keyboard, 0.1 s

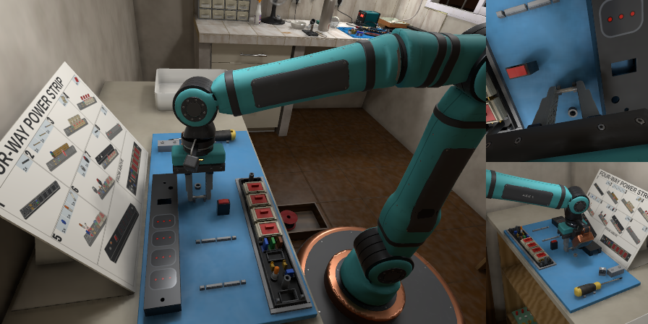R -61 481 492, 3 99 -13, -98 0 -20, 31. Camera 514, 5 61 79, 100 -9 0

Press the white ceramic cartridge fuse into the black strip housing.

> r5 x13
